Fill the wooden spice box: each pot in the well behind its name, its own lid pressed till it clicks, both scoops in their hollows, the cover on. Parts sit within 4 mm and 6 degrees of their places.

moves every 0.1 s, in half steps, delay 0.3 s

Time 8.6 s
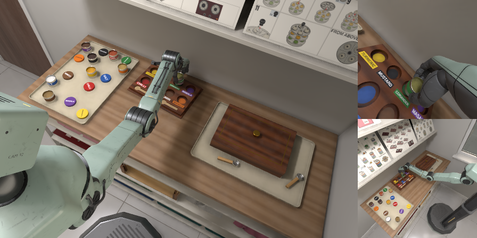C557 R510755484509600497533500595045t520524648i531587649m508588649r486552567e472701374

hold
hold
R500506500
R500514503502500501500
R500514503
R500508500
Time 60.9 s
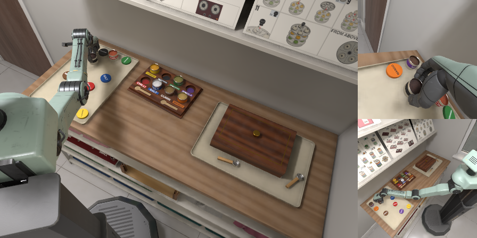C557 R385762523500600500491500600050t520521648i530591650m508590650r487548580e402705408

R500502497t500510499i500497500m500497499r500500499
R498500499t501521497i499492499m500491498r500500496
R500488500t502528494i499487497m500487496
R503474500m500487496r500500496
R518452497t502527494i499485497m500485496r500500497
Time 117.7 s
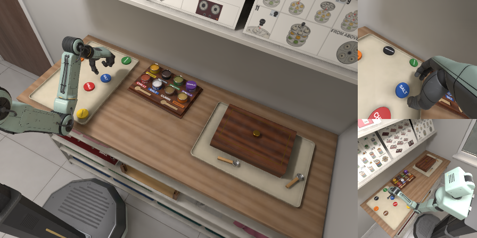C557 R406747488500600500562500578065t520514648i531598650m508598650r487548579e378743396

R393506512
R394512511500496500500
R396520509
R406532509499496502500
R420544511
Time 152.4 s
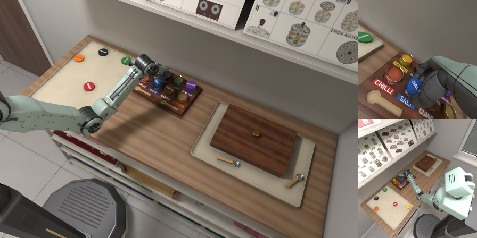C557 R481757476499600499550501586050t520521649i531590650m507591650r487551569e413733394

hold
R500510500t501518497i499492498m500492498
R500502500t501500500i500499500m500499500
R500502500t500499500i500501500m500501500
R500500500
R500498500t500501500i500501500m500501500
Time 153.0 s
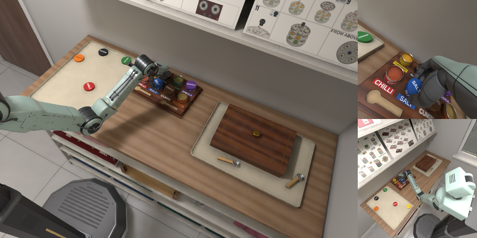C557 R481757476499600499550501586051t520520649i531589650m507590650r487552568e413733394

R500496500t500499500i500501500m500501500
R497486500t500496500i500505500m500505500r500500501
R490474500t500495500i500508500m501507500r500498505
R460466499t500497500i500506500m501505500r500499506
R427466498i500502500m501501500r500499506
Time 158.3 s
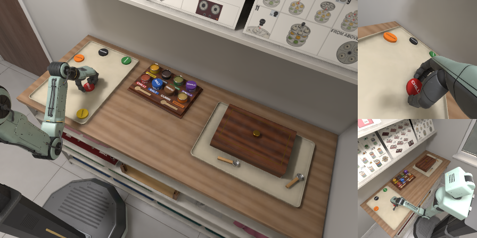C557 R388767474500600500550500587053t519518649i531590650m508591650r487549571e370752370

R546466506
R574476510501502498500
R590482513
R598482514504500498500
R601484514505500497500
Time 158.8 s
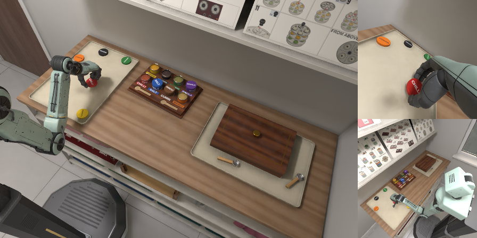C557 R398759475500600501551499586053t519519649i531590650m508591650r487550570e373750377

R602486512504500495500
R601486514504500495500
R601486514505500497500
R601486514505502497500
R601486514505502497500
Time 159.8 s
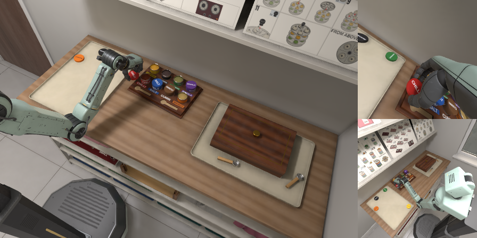C557 R455751483503600507550492586053t519519649i531590650m508591650r487550570e398741392

R518510504
R503510502501500498500
hold
hold
hold
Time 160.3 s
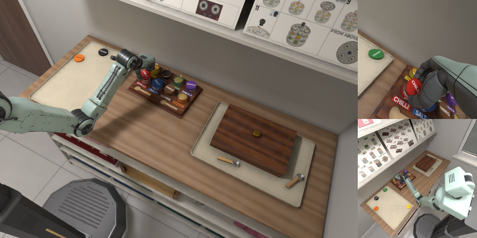C557 R465751485505600509550490586053t519519649i531590650m508591650r487550570e403738393

hold
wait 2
R496510499
R492518501497500500500t502507499i499497500m500496499r500501499
R494518501
R499514502
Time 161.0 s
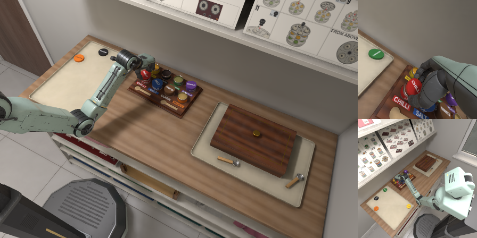C557 R465752485505599509550490586053t519519649i531590650m508591650r487550570e402738393

R502510504
R505504507499500502500
R507504508491500505500t499507500
R505508507483500509500
R502506504487500507500
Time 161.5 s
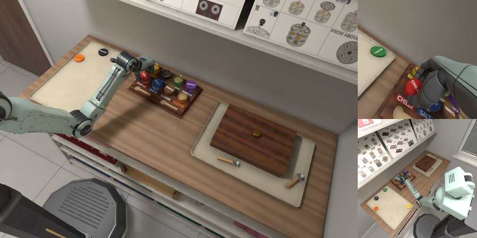C557 R464756486504600507550492586053t521519648i530590650m508591650r487551569e402738393

hold
hold
hold
R500502500t500511499i500496500m500495499r500499501
R500506500t501521497i500491499m500491498
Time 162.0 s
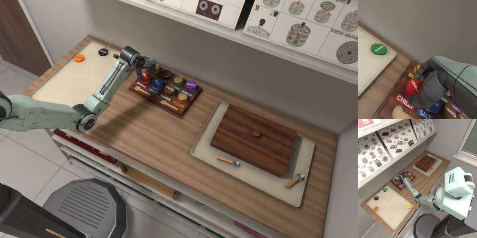C557 R465757486500600498550501586053t520518649i530590650m508590650r487551569e405735398

R500508500t502532493i499486497m500486496
R500512500t502533492i498485497m500484495r500501499
R499518502t503534492i498483497m500483495
R499520502r500501498
R500520500i498484497
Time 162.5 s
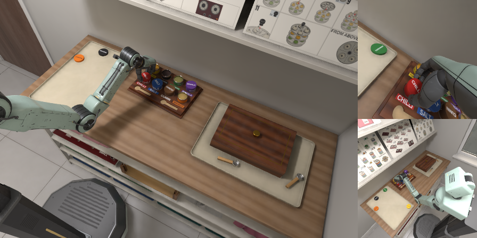C557 R465757486500600499550501586050t520520649i531589650m508590649r487551569e405735397

hold
hold
R500510500t501518497i499492498m500492498
R500502500t501500500i501500500m500499500
R500500500t500499500i500501500m500501500
R500498500
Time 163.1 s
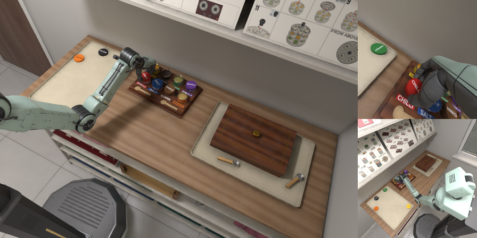C557 R465757486500600499550501586051t519519649i531588650m508590649r487552568e404735397

Rt500501500i499501500m500501500
R500496500t500499500i500501500m500501500
R500486500t500496500i500505500m500505500r500500501
R496478502t500495500i500509500m500508500r500498506
R478484508t500498500i500507500m500505500r500497508
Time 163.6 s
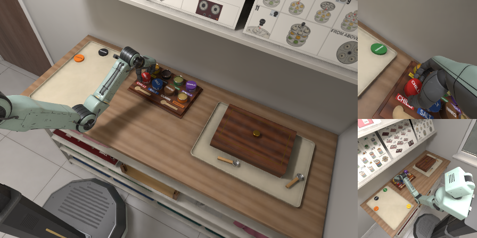C557 R465757486500600498550501586055t520517649i531590650m508592649r487552568e405735398

R455494518i500503500r500497508
R432502528500498500500t500501500r500499506
R416504535500496500500t500501500
R406504538500494500500
R403504538500494500500r500500501
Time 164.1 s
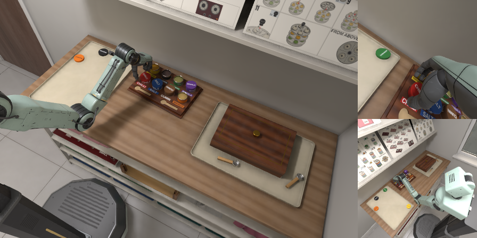C557 R456754490500600499550501587066t519514649i531598650m508598649r487548577e401736399

R403504538500494500500
R405506539500494503500
R405506539500496503500
R405504539500496500500
R403504538500494500500
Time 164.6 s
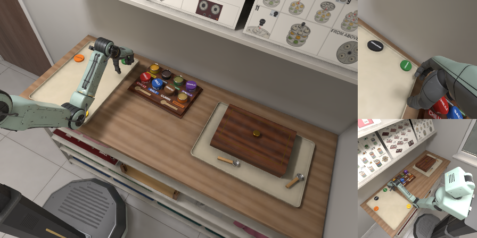C557 R432755500500600499546501589065t519514649i531598650m508598649r487548579e392737402

R403504538502494501500
R405506539502494501500
R405504539502494501500
R405504539502494501500
R405504539502494501500
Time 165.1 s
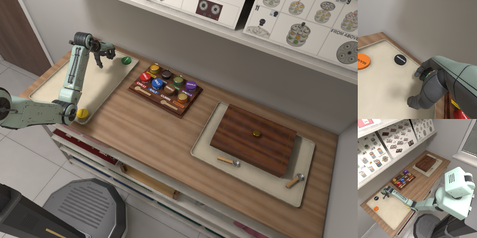C557 R402757512500600499541501591065t519514649i531598650m508598649r487548579e379737407

R403506538500494500500
R405508539
R413510536503496500500
R425510530
R448510520502498501500
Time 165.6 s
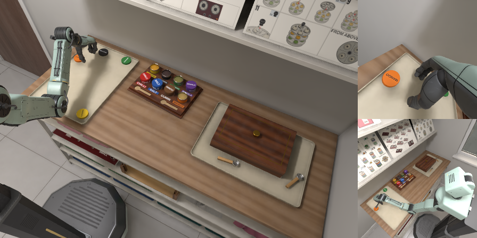C557 R375758523500600499537501593065t519514649i531598650m508598649r487548579e368733414

R470510512
R486506504
hold
hold
hold
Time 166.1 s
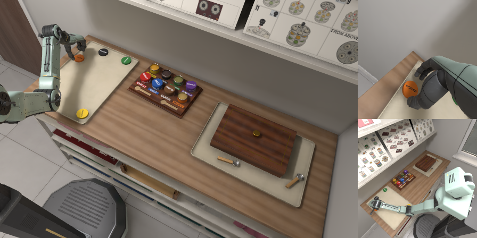C557 R362761528500600500535500594065t519514649i531598650m508598649r487548579e363730416

hold
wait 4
R502510501
R502522501
R501528498
R500528500t500501500i499498500m500499501
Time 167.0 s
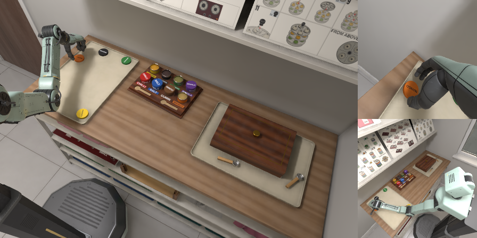C557 R362761528500600500535500594065t519514649i531598650m508598649r487548579e363731416

R500520500t500505500i499495500m500495501
R500514500i500495500m500495500
Rt500504500i500495500m500494500
Rt500504500i500495500m500494500
Rt500499500i500495500m500499500
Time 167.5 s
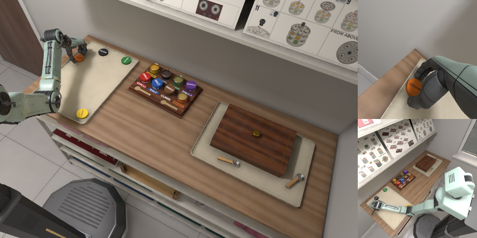C557 R362768528500600500535500594059t520517649i530595650m508595650r487548579e363732415

R500504497t500501500i500499500m500499500
Rt500506499i500499499m500498499r500500498
R500506500t500508499i500499499m500497499r500500496
Ri500497499m500496499
Rr500500496
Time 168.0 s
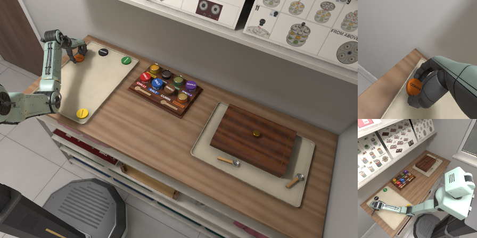C557 R362768528500600500535500594055t519517649i531591650m508592650r487548579e363732414

Rr500500497
Rt501507499i499497500r500500497
Rr500501497
hold
R501502498
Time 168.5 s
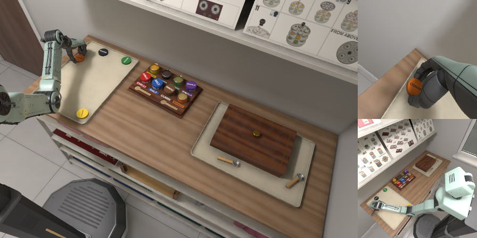C557 R362768528500600500535500594054t519518649i531590649m508591649r487548573e363732415

R501490498r500501498
R501474498
R507450498
R520436491
R549442477
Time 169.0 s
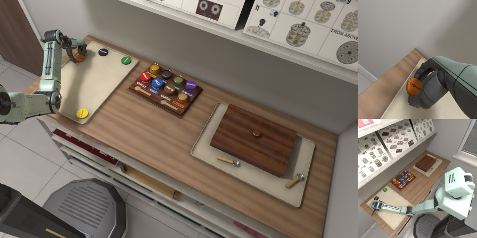C557 R362767528500600500535500594053t520519648i530590650m508591650r487550570e363732415

R577458464500498500500
R593472457
R599482453500500500500
R599490453501500498500
R600494452
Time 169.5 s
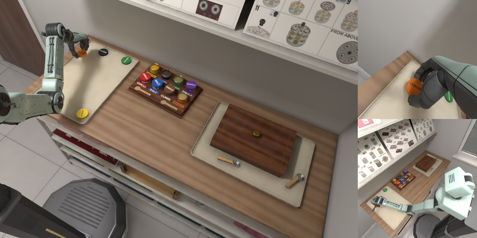C557 R375753522500600501534499594053t520519648i530590650m508591650r487550569e370733413

R600496452501500498500
R600498452
R600500452
R599498453501502498500
R597500452
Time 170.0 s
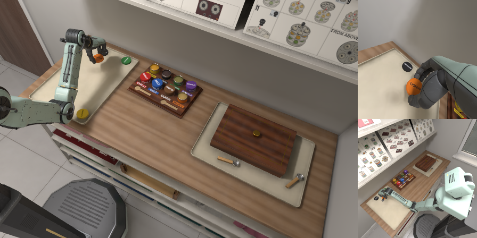C557 R403750508501600503534497594053t520519648i530590650m508591650r487550569e381738404

R597500452501500498500
R599498453
R600498452501500498500
R600498452
R599500453501502498500
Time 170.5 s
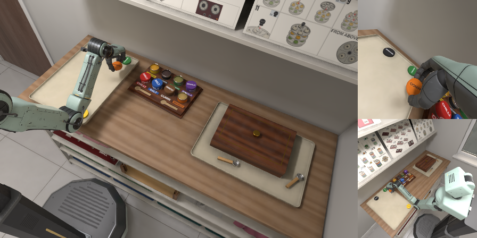C557 R431750495501600504534495594053t520519648i530590650m508591650r487550569e392740397

R599498453
R597498452501500498500
R599498453503500500500
R599498453
R598500450502500497500
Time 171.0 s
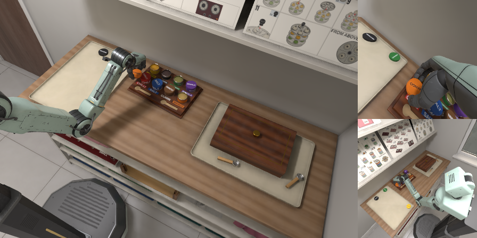C557 R458750482502600506535494594053t520519648i530590650m508591650r487550569e404738392

R600498452
R597498452501502498500
R599498453501502498500
R599498453501500498500
R596498453504500498500
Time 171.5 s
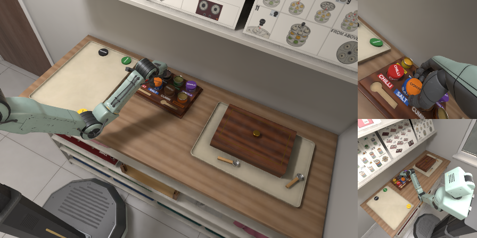C557 R486749468503600508534492594053t520519648i530590650m508591650r487550569e418732388

R585498458
R570500464
R543506478
R519512492
R504510498
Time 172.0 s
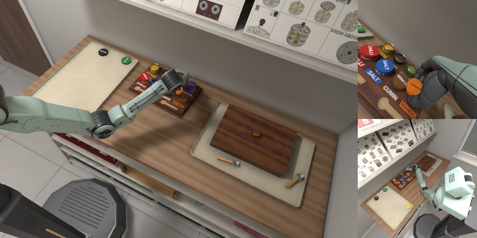C557 R512749456503599510534490593053t520519648i530590650m508591650r487550569e433723384

hold
hold
hold
hold
hold
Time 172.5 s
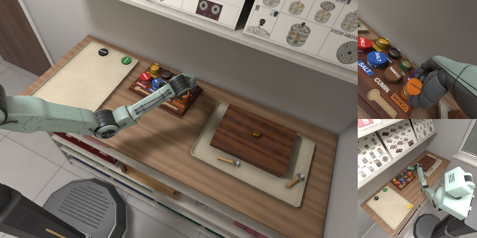C557 R516751454504599510534489593053t520519648i530590650m508591650r487550569e434723383

hold
R497510500499500502500
R494520498496500502500
R496520499
R499514502499500502500
R502508504
R502504507
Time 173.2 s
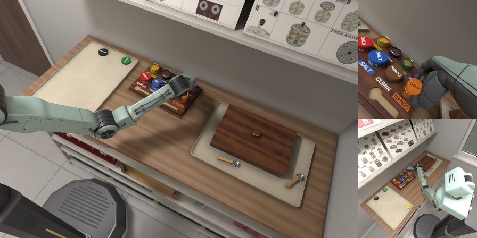C557 R515754454503600508535491593053t520519648i530590650m508591650r487550569e433723383

R501506508489500504500
R502508507479500507500
R503504505486500504500
hold
R498500499
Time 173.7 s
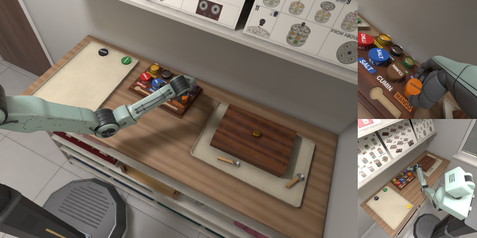C557 R516756455500600502535498594053t520519648i530590650m508591650r487550569e436719387

hold
hold
R500502500t500515499i500494500m500494499r500500501
R500504500t501526495i499489498m499489497
R500508500t502533493i499485497m499485496r500501500
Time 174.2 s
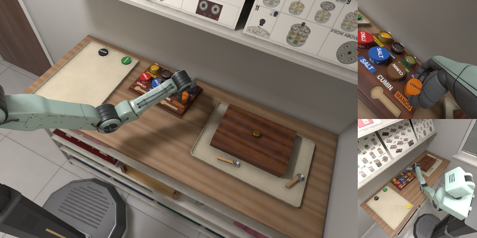C557 R516757455499600499535502594053t520518648i530590650m508591650r487550569e436718387

R500514500r500501499
R500518500t502533492i498484497m500484496r500501498
R500520500m500485496
R500520500
hold
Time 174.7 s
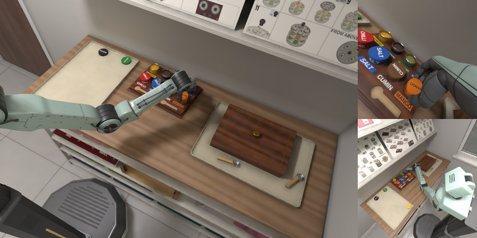C557 R516757455499600499535501594051t519520648i531589650m507590649r487551569e436719387

hold
R502508501t501517498i499492499m500492499
R502500501t500501500i500500501m500499500
R502500501t500499500i500501500m500501500
R500498500
Rt500501500i500501500m500501500
